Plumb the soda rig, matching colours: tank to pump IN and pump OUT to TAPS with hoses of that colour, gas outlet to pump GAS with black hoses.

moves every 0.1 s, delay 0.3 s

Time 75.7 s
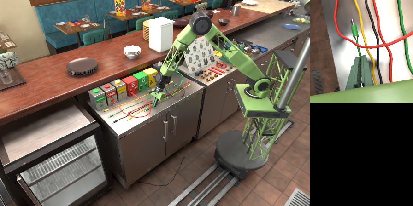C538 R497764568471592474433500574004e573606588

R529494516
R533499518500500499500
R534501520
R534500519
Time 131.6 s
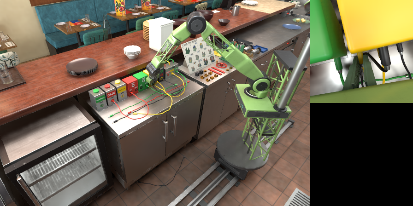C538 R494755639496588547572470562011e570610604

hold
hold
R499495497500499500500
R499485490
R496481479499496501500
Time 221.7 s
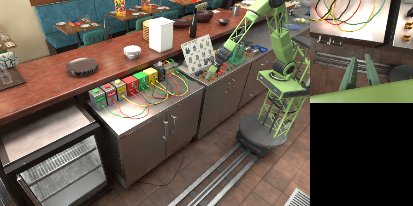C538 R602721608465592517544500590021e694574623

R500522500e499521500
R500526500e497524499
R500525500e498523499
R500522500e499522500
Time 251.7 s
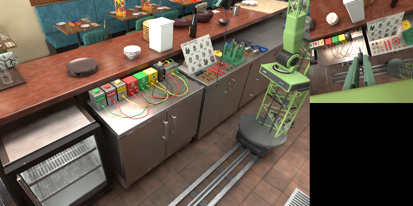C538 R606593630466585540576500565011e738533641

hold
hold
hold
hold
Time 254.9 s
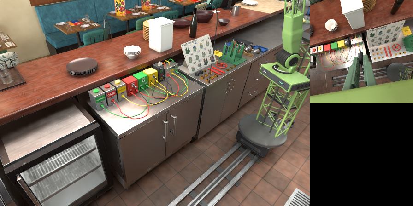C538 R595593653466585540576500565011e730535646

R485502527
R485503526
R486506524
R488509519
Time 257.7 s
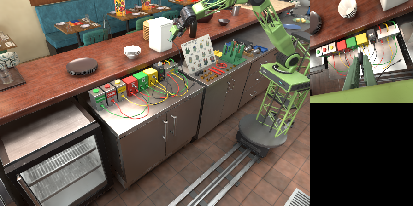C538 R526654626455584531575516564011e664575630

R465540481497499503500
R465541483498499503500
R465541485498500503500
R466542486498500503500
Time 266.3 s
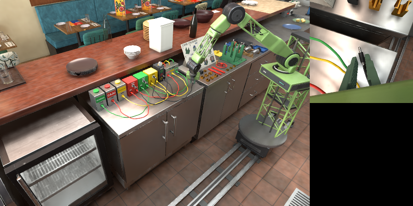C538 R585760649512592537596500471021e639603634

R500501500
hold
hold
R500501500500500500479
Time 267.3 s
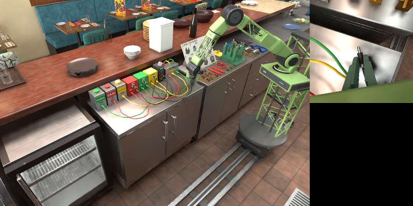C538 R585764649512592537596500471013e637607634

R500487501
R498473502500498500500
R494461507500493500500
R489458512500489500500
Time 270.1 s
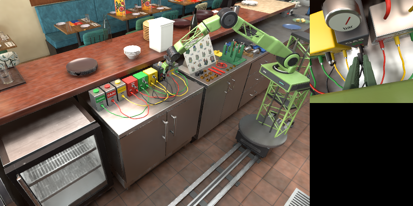C538 R520737654475592530576500565011e632614643

R498500502
R496500504
R494500506
R493500508500499500500
R493500509
R493500511501500501500
R491500513
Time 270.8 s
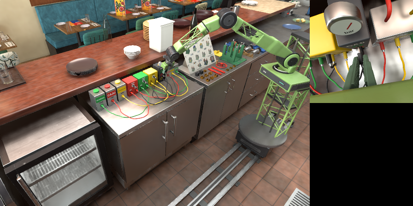C538 R519737656475592530576500565011e631615644

R491501514501500502500
R491500515502501502500
R490501516
R490501516502500503500
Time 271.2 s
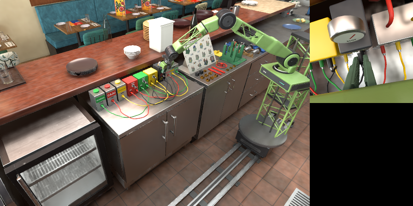C538 R517737658475592530576500565011e630616645

hold
R496501508
R498501502501500500500
R500500500
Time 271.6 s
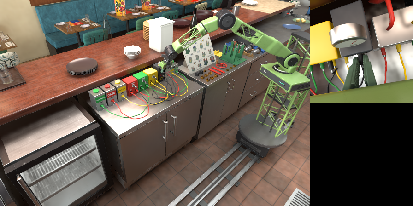C538 R516737659474592529576500565012e630617646

R501500500500500499500
R501500501
hold
hold
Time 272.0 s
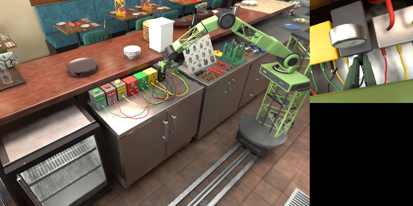C538 R516737659474592529576501565011e630616646

R501500501500501500528
hold
R502500500500500499500
R501500500
R500500500
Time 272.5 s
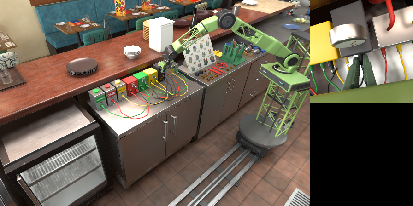C538 R516737659474592530576501565015e630617646

hold
hold
hold
R502494498
R505483494
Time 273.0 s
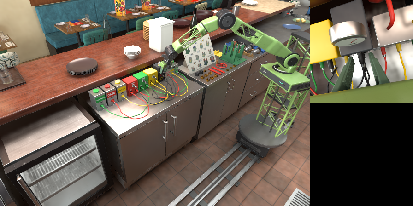C538 R516737659475592529576500565039e630617646

R510475484
R514476471
R516479461
R517482456
R518483455
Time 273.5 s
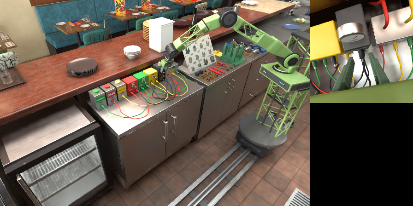C538 R519731656475592529576500565039e633612644

R519485453
R518485454
R518485456
R515488463
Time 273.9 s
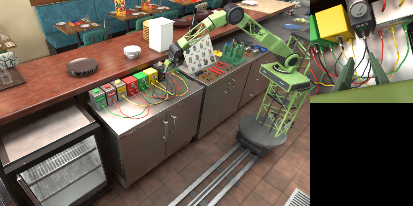C538 R526723638475592530576500565039e639603634

R512490471
R507495482
R503498492
hold
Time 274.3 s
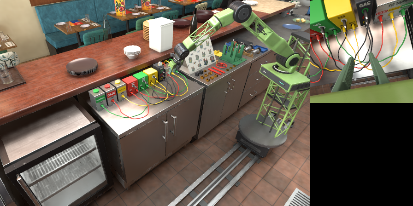C538 R533717620475592530576500565039e645598623

hold
hold
hold
hold
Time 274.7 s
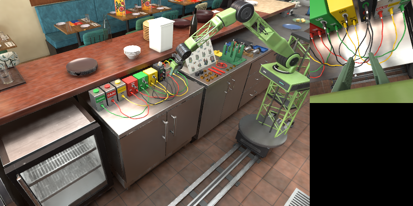C538 R535715615475592530576500565039e647596621

hold
hold
hold
hold
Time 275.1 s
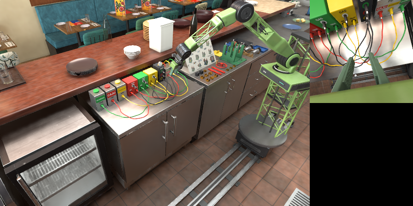C538 R535715615475592529576500565039e647596621

hold
hold
hold
hold
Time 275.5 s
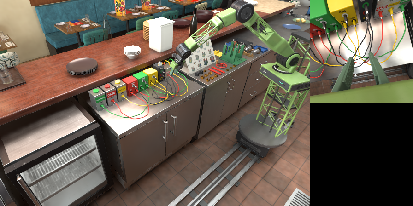C538 R535715615475592529576500565039e647596621

done
